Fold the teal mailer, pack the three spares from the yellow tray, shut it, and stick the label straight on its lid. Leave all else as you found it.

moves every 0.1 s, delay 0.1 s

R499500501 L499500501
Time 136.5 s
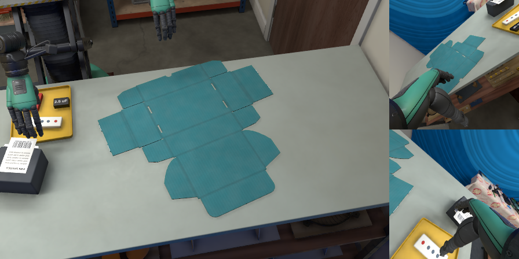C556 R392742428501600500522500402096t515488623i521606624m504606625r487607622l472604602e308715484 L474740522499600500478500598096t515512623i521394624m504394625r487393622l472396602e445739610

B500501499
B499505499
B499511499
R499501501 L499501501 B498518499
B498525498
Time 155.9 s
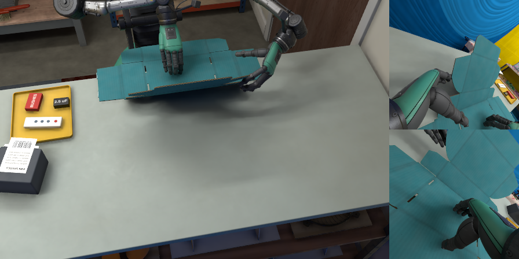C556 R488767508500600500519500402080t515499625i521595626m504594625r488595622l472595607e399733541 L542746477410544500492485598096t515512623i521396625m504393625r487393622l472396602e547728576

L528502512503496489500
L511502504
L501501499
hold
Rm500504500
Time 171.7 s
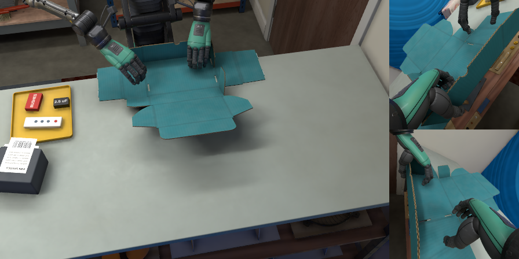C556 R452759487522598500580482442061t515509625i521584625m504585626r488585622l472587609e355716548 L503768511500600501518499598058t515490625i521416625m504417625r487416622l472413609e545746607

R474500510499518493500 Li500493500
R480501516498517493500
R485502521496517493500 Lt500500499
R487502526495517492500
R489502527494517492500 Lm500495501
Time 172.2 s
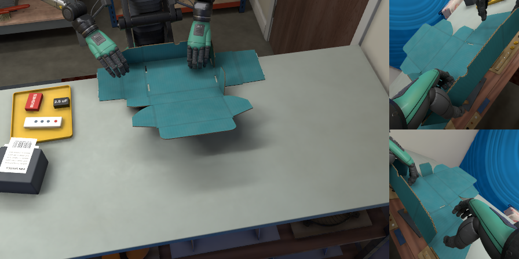C556 R441758495532594487555470422061t515509625i521584625m504585626r488585622l472587609e341710562 L503768511500600501518499598059t515491624i521416626m504417625r487416622l472413609e545746607

R493502525494516493500 Li501493500
R497502521494517495500 Lm499495501
R505501515494518497500
R513501509493519499500e523550521
R518501506493519500500e534556518 Li501494499
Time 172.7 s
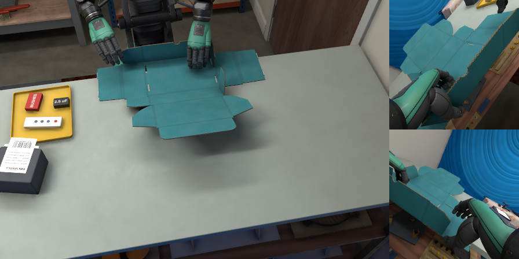C556 R440758506533587464523455414061t515509625i521584625m504585626r488585622l472587609e341722580 L503768511500600501518499598060t515491624i521415626m504416625r487416622l472413609e545746607

R519500505493518500500
R513500503496511500500
Lt501500501i500499500
Li500504501m500494502
Li499505501
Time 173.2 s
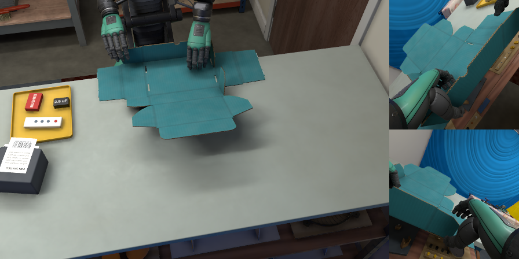C556 R445758507526585453508450414061t515509625i521584625m504585626r488585622l472587609e351736584 L503769511500600501518499598063t515491624i522410625m504417625r487416622l472413609e544746606

Lt500498500i499502500m500497501r500501500l500501500
Lt500492499i499505500m500500501r500504500l500504500
R501501498 Lm500501500
Lt500493499i500506500m500502500l500503500
Lt500494500i500506500r500502500l500502500
Lt500492500i500507501m500502501
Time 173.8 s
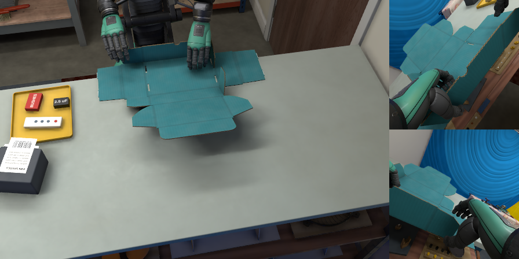C556 R445758507526585453509450414061t515509625i521584625m504585626r488585622l472587609e351736584 L503769511500600501518499598058t516488624i521412625m504418624r487419622l472418609e544746607

Lt500494500i500506501
Lt500496500i500505501
R503501487502501500500 Lt500498500i500504500m500501500
R506501467505503498500 Lt500499500i500503500
R513502455510504497500
R521504456515505497500e537514462 Lt499500500
R528505466518504498500t500502500e543512460
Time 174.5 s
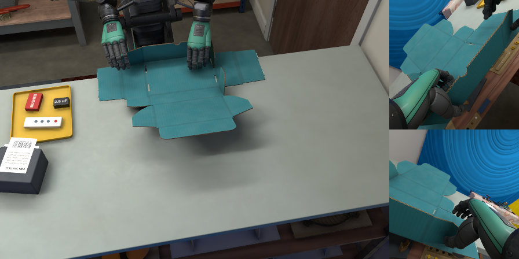C556 R447759496527587459505456410062t515508624i521584625m504585626r488585622l472587609e358740577 L503769511500600501518499598058t516488624i521412625m504418625r488420622l472419609e544746607

R533505479519503500500e546510464
R536504493519501503500t500503500e547507469 Li500502500m500500501
R537503504519499505500t501503500e546503473
R535503516518497507500e542500479
R531503528517495508500t502502500e536500485
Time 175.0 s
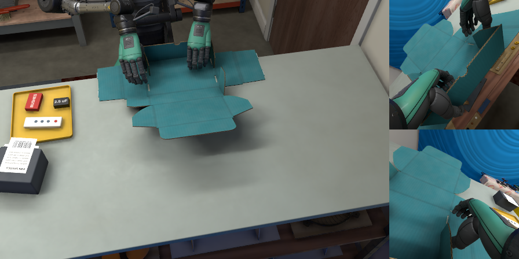C556 R463761489524596489502488401060t513509624i521584625m504585626r488585622l472587609e380744559 L503769511500600501518499598059t515489624i521412625m504418625r488420622l472419609e544746607

R523503529513495506500
R512502518507497503500t502499500
R503501508
R500501504t502495500 Lt500499500
R495500494497502498500t502494500
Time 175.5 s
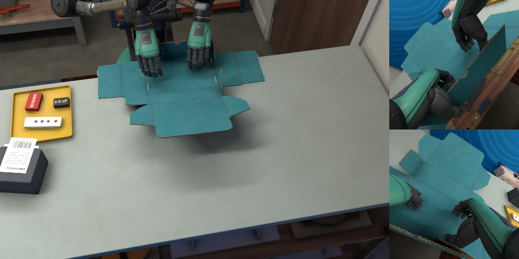C556 R473762499516598508508507401055t514515624i521584625m504585626r488585622l472587609e391744555 L503769511500600501518499598059t514490624i522413625m504418625r488420622l472419609e545746607

R485498476491504496500t502492500 Lt501499500
R474497467485506493500t501493500
R467497471483505492500
R461496477488502494500t499499500
R456495477497499497500t499502500e460486504
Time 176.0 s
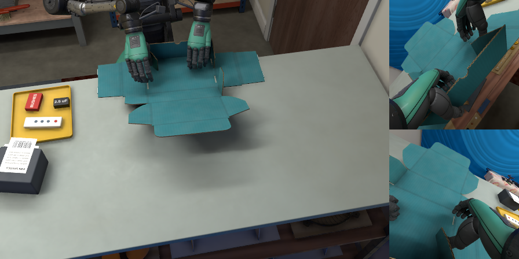C556 R464761489524597490502490401063t516507624i521584625m504585626r488585622l472587609e381744559 L503769511500600501518499598059t514490624i522413625m504419625r488420622l472419609e545746607

R454495472506496500500
R454495468512494502500
R465498462513493502500
R483506455510494501500
R499513449508495501500
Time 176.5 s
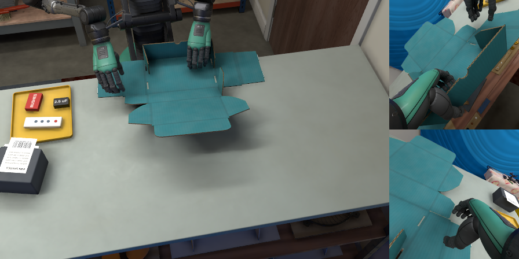C556 R442759476525597501509498400061t515509624i521584625m504585626r488585622l472587609e367735556 L503769511500600501518499598059t515490624i522413625m504419625r488420622l472419609e545746607

R508516447507495501500
R517513462506494501500
R529507488506492502500
R527499515506491501500
R511493533505490500500
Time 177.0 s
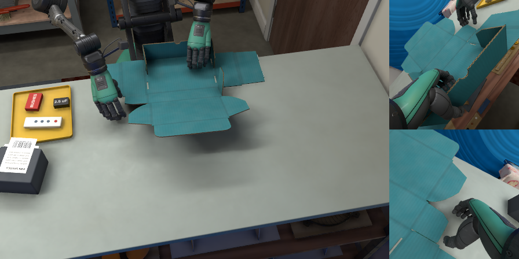C556 R447765457523596517520512403061t515509624i521584625m504585626r488585622l472587609e382730541 L503769511500600501518499598058t515490624i522414625m504419625r488420622l472419609e545746607

R495491542503489498500
R491490543501487497500
R496491538499485496500
R502492528497484494500i500498500
R510494518495484492500i500498500
